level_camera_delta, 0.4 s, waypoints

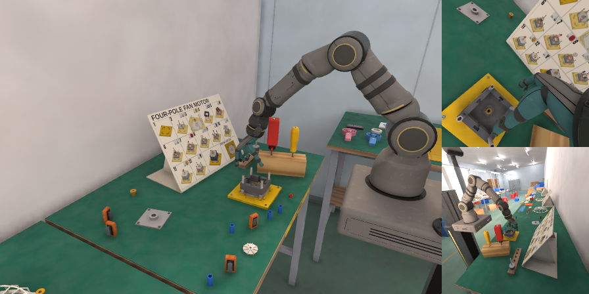R 104 479 936, 28 93 -25, -83 36 42, 60, tips 13 -10 103, 13 89 104, 5 36 64. Base. Camera 577, 0 40 92, 100 -1 0

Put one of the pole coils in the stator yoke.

R486501472501497503481t500512501i500483502m500500499
